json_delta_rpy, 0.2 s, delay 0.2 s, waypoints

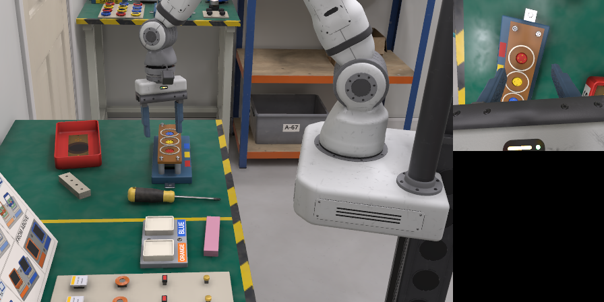R 496 26 107, -7 11 -99, 84 54 0, 66. Base. Camera 135 1241 691, 15 -88 -45, -98 -19 4

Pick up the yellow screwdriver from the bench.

{"arm": {"position": {"x": 6.5, "y": 81.4, "z": -14.9}, "rotation": {"roll": 14.4, "pitch": 9.0, "yaw": 37.0}}, "base": {"forward": -0.1, "left": 0.0, "turn_left": 0.0}}
